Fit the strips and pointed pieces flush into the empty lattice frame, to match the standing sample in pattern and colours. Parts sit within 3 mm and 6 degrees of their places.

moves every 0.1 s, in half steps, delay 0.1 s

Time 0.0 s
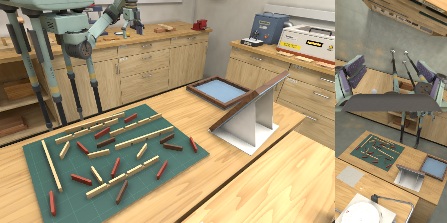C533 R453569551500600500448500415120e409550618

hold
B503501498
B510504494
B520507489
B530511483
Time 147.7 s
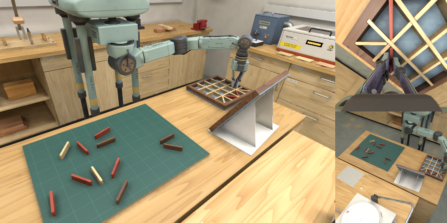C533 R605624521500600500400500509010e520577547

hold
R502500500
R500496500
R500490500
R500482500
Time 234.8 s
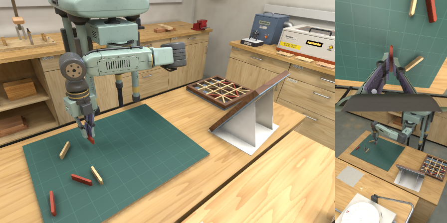C533 R437614388500600499430500428007e510558438

R584498576502518500500e568516589
R582502576502518500500e563520594
R584502576502516500500
R583502574504516499500
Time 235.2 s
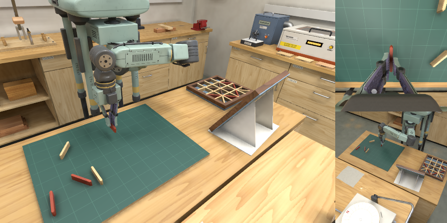C533 R454613405500600499422499437007e524561458

R584500576504518499500
R584500578502518500500
R584502576502516500500e524514628
R584502576502516498500e512498638
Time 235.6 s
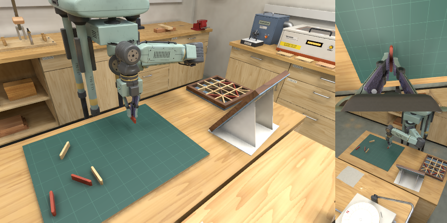C533 R472613421499600499415499448007e534568481

R584500576502518498500e498492641
R584500576502518500500e490504640
R581500574502516500500e477500635
R586500577502516500500e465500637
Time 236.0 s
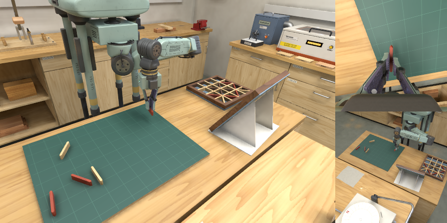C533 R489613437500600500409500459007e534569510

R584500578502518500500e451488629
R584500576502518500500e449498618
R583500574502516498500e444496602
R585500575500516498500e435488596
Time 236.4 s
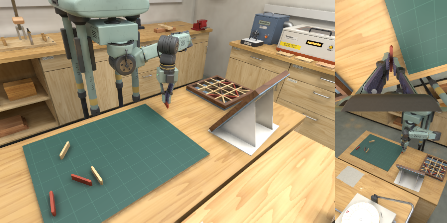C533 R507613453499600500404499471007e524569538

R583500574500518498500e436488581
R584500576500518500500e445502565
R581502574502516500500e448496557
R584500576502516498500e452498548
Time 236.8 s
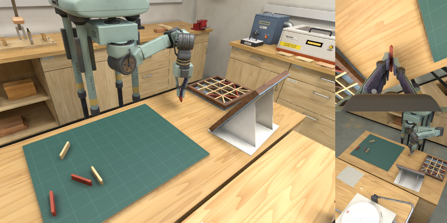C533 R526614471499600500401499484007e509568559

R581498574502518498500e462506538
R583500574500518498500e463494529
R585502575502518500500e468490524
R583500574502516498500e481502516
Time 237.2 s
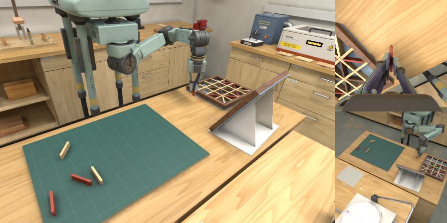C533 R541614485499600500400499495007e502568564

R580504570502516498500e490514512
R573510566500514498500e497520507
R554516547500512500500e501518504
R534520528
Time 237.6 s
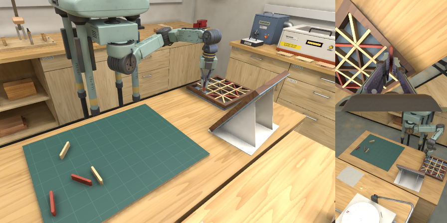C533 R557615500499600499400499506007e499570567

R516514511502504498500
hold
hold
hold
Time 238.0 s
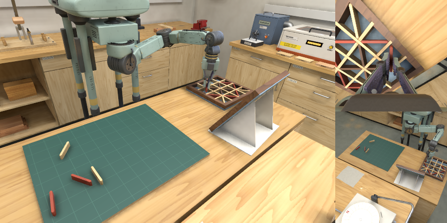C533 R560617503500600500400500509007e499572568

hold
R502502500
R502506500
R500510502
R500512500
R500510500
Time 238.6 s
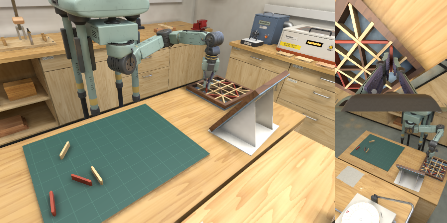C533 R560618503500600500400500509007e499573568

R500510500
R500510500
R498510500
R498510500
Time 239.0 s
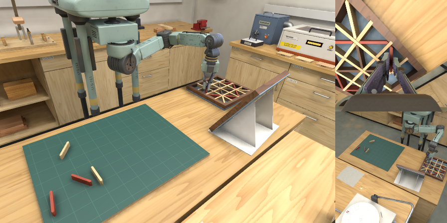C533 R560620503500600500400500509007e499574568

R498512500
R498512500
R500510500498500500500
R500508500
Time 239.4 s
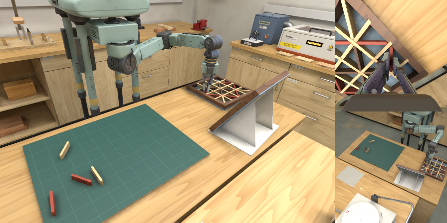C533 R560623503500600500400500509007e499576568

hold
R500500500
hold
hold
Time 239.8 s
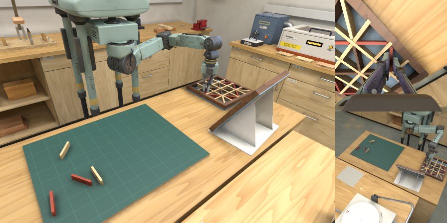C533 R560623503500600499400500509007e499576569

hold
hold
hold
R500500500500500500510
R500500498500500500505
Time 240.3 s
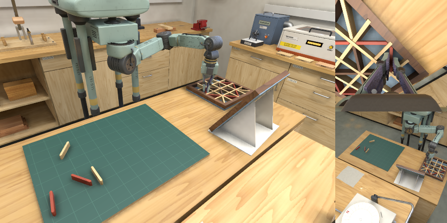C533 R560623503500600499400500509007e499577569

hold
R500500500
R500498502
R500494502
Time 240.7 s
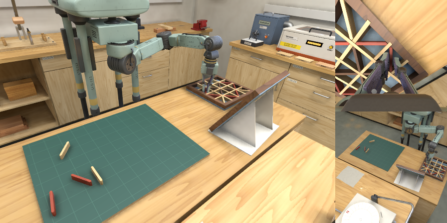C533 R560623503500600499400500509012e499576568

R500490500
R500484500
R495478495500500500503
R486470488
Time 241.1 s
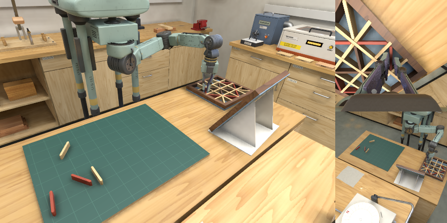C533 R560621503500600499400500509012e499576568

R468470471
R444478454502498500500e501476494
R427486438e503478493
R418494430500498500500e506480491
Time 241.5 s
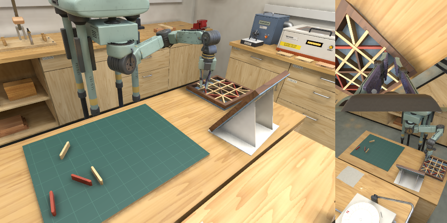C533 R551615496501600500400501508015e499571567

R415498428498498502500e513484485
R415500428498498502500e519482480
R415500428e523480473
R417500428498498502500e529478468
